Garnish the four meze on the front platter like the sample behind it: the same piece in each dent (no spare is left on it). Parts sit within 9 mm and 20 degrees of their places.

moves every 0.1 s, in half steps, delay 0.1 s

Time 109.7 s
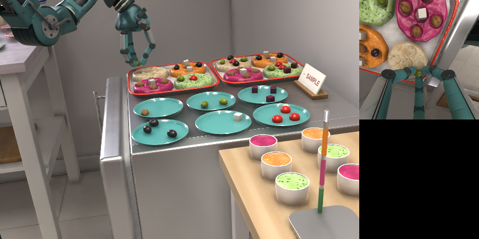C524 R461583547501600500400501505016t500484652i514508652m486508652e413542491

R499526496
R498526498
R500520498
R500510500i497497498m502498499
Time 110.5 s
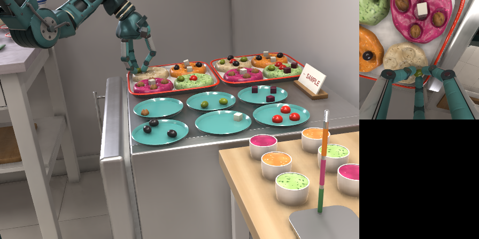C524 R461588546500600500400500505016t500484652i513508652m486508652e413543490

Rt500501500i500500501m501500500
Rt500499500i501501500m499500500
R500498500t500498500i501501500m498501500
R500484500t500497500i502501499m498501500
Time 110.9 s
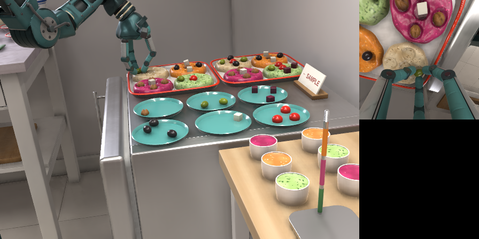C524 R461588546500600500400500505018t500482652i515508652m485509652e413543490

R503470496m498501500
R511472488i502501500
R523482474500502502500t500499500i502501501m499501500
R542490453500504502500
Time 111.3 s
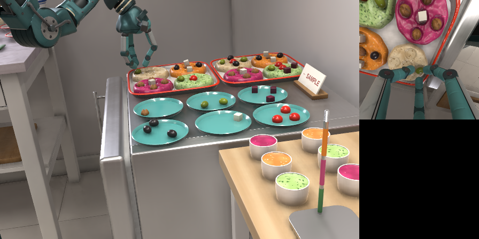C524 R463583544500600500400500505023t500480652i516510652m483510652e414543489

R559494436500506500500
R570496424500506500500
R575496419500506500500
R575498417500508500500m499500500
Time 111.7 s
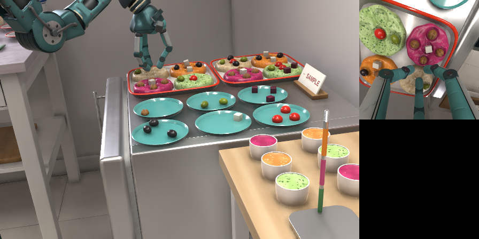C524 R477582529499600500400499510024t500480652i517510652m483510652e419545483

R577500417500508498500
R577500417500508500500
R578500415498508500500
R577500417498506498500
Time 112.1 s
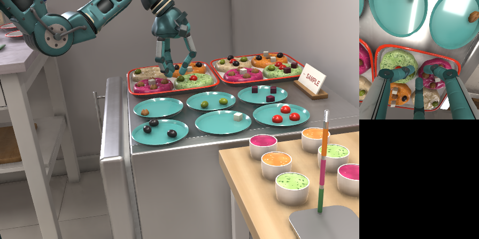C524 R494582511499600500401499516024t500480652i517510652m482510652e426544476

R575500417500506498500
R575500417500508500500
R577498417500508500500
R577500417500508498500
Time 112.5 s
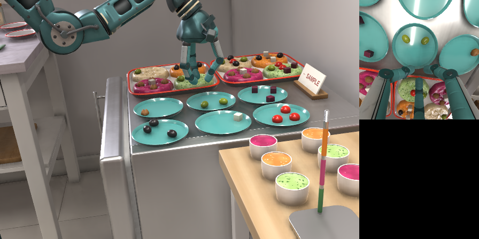C524 R510582493499600500402499521024t500480652i517510652m482510652e435541471

R577500417498508498500
R577500417498506498500
R577498417500506500500
R575500417500508500500
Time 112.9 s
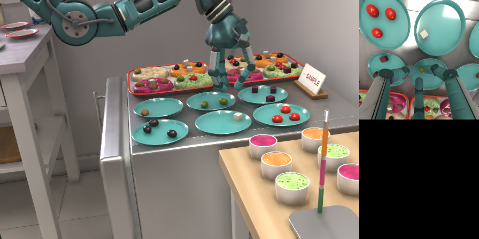C524 R526582476499600500403499525024t500480652i517510652m482510652e446535465

R575500417500508498500
R570504424500506498500
R562506433498506498500
R547508450
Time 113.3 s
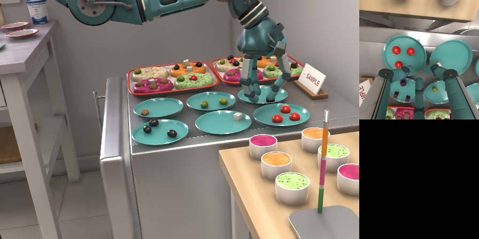C524 R541583459499600500405499530024t500480652i517510652m482510652e459523458

R529510469500502498500
R513508486500502498500
hold
hold
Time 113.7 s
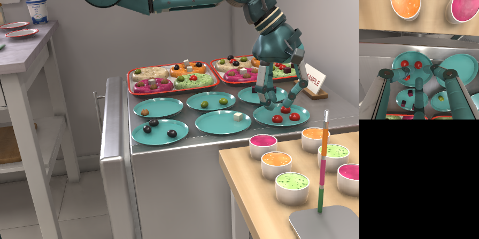C524 R545584455500600500405500532024t500480652i517510652m482510652e463518456

hold
R502518502
R502536502
R502536502
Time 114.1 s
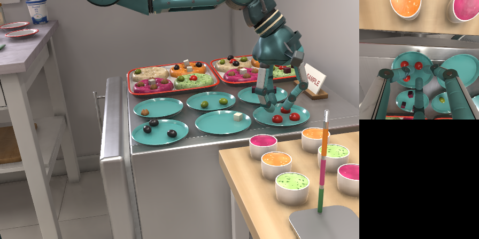C524 R545588455500600500405500532024t500480652i517510652m482510652e464516456

R500524502
R495512503500500500500
R489504504
R496502501
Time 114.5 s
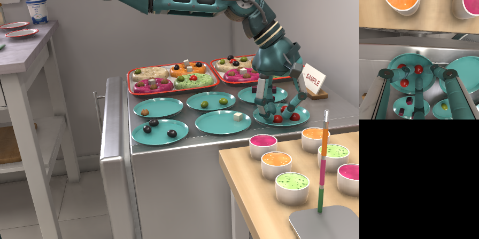C524 R544591456500600500405500532024t500480652i517510652m482510652e464516457

R504506499
R507504497
R502506498
hold
